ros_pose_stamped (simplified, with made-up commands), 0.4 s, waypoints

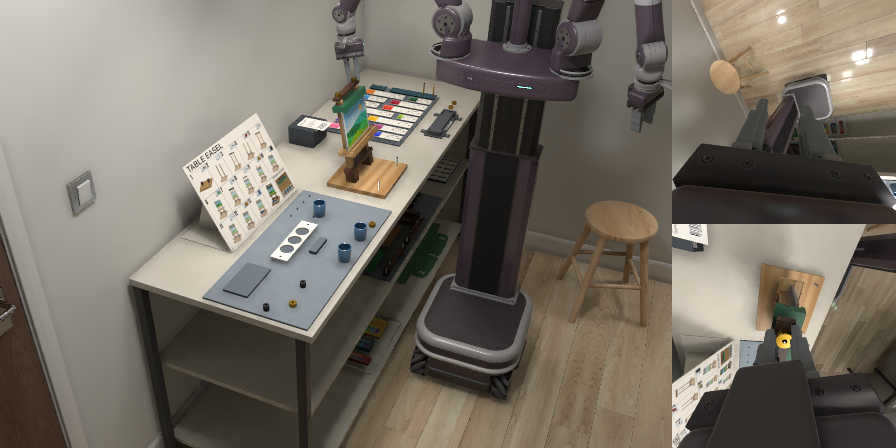R 22 -527 1144, 0 17 -98, -37 91 16, 19. L 190 410 1224, -25 9 -96, 84 -47 -27, 40. Base. Camera 2212 347 2112, -76 -33 -56, -40 92 0
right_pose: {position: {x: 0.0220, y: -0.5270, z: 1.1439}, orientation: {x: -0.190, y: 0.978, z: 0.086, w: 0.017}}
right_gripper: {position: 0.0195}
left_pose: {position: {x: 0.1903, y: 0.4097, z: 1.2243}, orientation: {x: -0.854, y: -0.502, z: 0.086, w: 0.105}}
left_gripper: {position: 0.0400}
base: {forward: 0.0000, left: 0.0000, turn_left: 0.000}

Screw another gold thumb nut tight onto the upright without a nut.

right_pose: {position: {x: 0.0226, y: -0.5268, z: 1.1442}, orientation: {x: -0.153, y: 0.984, z: 0.085, w: 0.014}}
right_gripper: {position: 0.0096}
left_pose: {position: {x: 0.1905, y: 0.4095, z: 1.2243}, orientation: {x: -0.855, y: -0.501, z: 0.084, w: 0.105}}
base: {forward: 0.0006, left: 0.0000, turn_left: 0.000}
